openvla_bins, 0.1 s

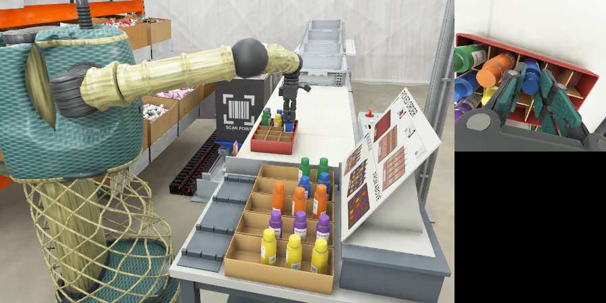R 272 -153 1567, 2 91 41, -26 40 -88, 23. Base. Camera 631, -2 -91 -41

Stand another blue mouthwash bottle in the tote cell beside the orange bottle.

128 130 129 127 128 128 0 128 128 128
